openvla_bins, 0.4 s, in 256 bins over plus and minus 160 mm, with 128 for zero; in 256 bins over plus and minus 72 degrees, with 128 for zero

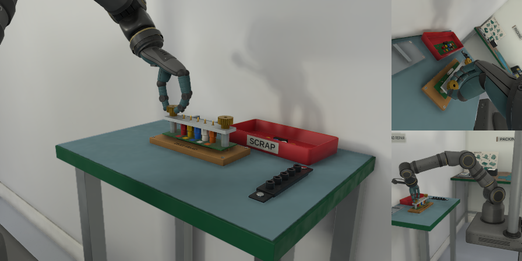R -44 -48 661, -1 96 28, 80 17 -57, 18, tips 11 24 104, 21 54 105, 5 55 105. Base. Camera 206, 0 -96 -27

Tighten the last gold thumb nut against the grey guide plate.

128 128 128 128 146 133 10 129 128 128 128 128 128 128 128 128 128 128 128
